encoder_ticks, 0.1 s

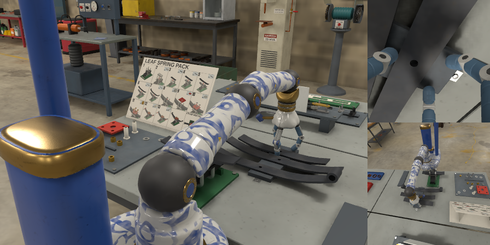R joints -5 72 -14 27 13 78 2, 730 19 892, 6 -1 -100, 100 -5 6, 62, tips 0 -52 146, 28 17 146, -29 17 146. Torso joints 528. Base. Camera -364 -373 1441, 73 57 -38, 61 -79 -2
1989,2870,1890,2359,2191,2932,2067,62,0,-52,146,28,17,146,-29,17,146,528,0,0,2048

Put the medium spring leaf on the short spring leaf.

1988,2870,1890,2367,2191,2917,2066,56,0,-50,146,25,15,146,-25,15,146,528,0,0,2048
